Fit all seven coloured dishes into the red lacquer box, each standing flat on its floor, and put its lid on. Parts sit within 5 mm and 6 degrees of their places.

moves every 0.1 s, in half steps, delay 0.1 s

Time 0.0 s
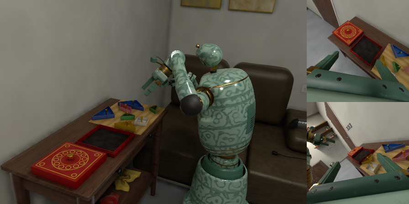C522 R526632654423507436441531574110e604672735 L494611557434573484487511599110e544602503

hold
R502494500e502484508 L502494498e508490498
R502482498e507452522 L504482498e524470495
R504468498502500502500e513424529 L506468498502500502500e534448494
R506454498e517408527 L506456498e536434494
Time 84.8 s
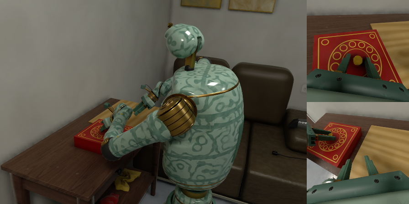C522 R479663608428567483478501598040e578590637 L444672572451571551573500569055e468640472

L502494499
L508474494
L516448485
L532424469
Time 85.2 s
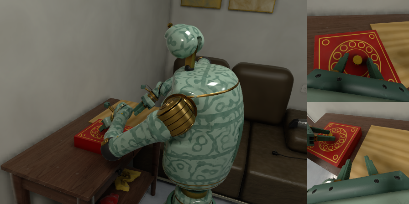C522 R479663608428567483478501598040e578590637 L445670572451571551573500569055e467640472

L542414456e501506486
L540428457
L530452468
L516476482
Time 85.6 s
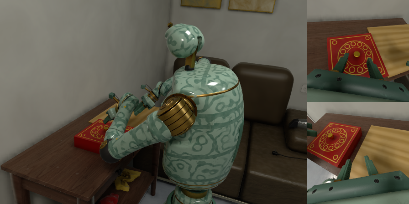C522 R479663608428567483478501598040e578590637 L452654564451571552573500569055e467641469

L505492493
hold
hold
hold
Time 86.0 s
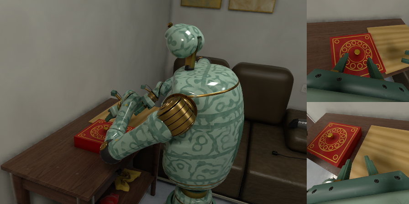C522 R479663608428567483478501598040e578590637 L454651561451571551573500569055e467641468

hold
hold
hold
hold
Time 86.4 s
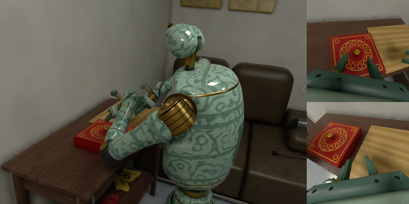C522 R479663608428567483478501598040e578590637 L454651561451571551572500569055e467641468

hold
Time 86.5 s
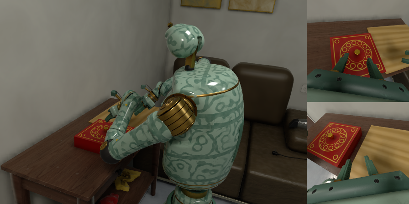C522 R479663608428567483478501598040e578590637 L454651561451571551572500569055e467641468

hold
hold
hold
hold
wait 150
done
